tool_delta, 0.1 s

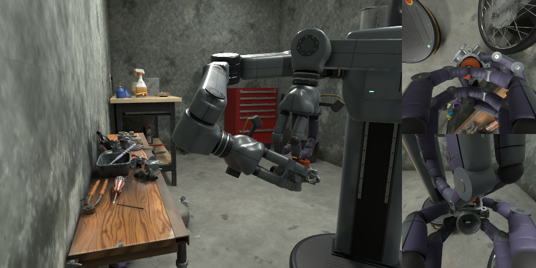R 218 217 615, 89 44 14, 19 -8 -98, 53, tips 22 -36 176, 22 36 175, -22 11 174, -22 -16 174. L 227 179 636, -12 99 -3, -66 -10 -75, 1, tips 22 10 156, 22 -10 156, -22 -7 155, -22 7 155. Camera 337, 0 18 98, 100 0 0

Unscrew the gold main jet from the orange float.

R501500500500500500485t499525492i501468488m501487495r501507498 L503510501500500448499t500491495i500516490m500513492r500487492
